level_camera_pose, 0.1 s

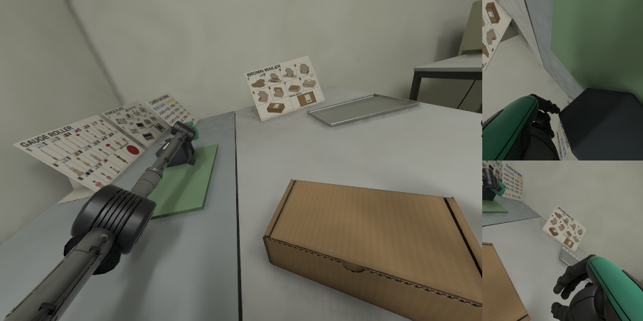R 260 130 169, -4 91 42, -7 -42 90, 11, tips 15 34 124, 23 60 125, 6 60 126, -10 40 66, -21 39 59. L -326 212 735, -82 15 55, -57 -24 -78, 72, tips 15 12 123, 15 -105 124, 6 -43 74, -10 -40 66, -21 -39 60. Base. Head 29 2. Camera 1033, -11 46 88, 97 24 0
R565532292496591542493458590011t500500500i500500500m500500500r500500500l500500500 L418553434418515555443476422072t500500500i500500500m500500500r500500500l500500500 B500500500 E500500

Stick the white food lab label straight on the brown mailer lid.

R565532292496591542493458590010i501500500 L418556434418514555443474422072i500499499m500500501
